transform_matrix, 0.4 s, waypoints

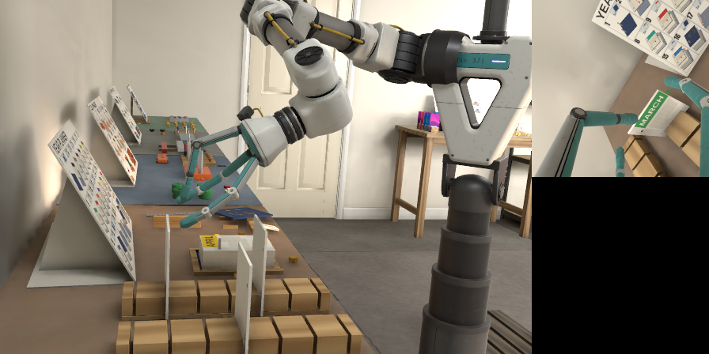R 730 -301 1015, 61 -61 -50, -36 35 -87, 114, tips 0 23 184, 72 41 200, -72 41 200. Base. Camera 1400 330 1222, -82 -54 -19, -56 82 6
matrix: -0.703 -0.358 0.614 0.730 -0.711 0.351 -0.609 -0.301 0.002 -0.865 -0.502 1.015; gripper: 0.114; thumb: 0.000 0.023 0.184; index: 0.072 0.041 0.200; middle: -0.072 0.041 0.200
base: 0.000 0.000 0.000

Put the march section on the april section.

matrix: -0.702 -0.363 0.612 0.731 -0.712 0.357 -0.605 -0.302 0.001 -0.861 -0.509 1.000; gripper: 0.108; index: 0.068 0.039 0.200; middle: -0.068 0.039 0.199
